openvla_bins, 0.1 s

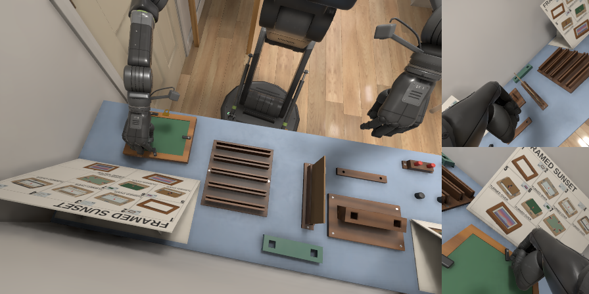R -234 5 689, -4 53 84, -14 83 -53, 0, tips 21 44 80, 17 48 125, 6 44 74, -10 40 66, -22 39 60. L 350 -52 506, -1 35 94, 35 -88 33, 0, tips 21 -44 80, 17 -48 124, 6 -44 74, -10 -40 67, -23 -39 60. Base. Camera 1446, 1 -35 -94

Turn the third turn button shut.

129 127 128 128 128 128 0 128 128 128 128 128 128 128 128 128 128 128 128 128 128 128 128 128 128 128 128 128 0 128 128 128 128 128 128 128 128 128 128 128 128 128 128 128 128 128 128
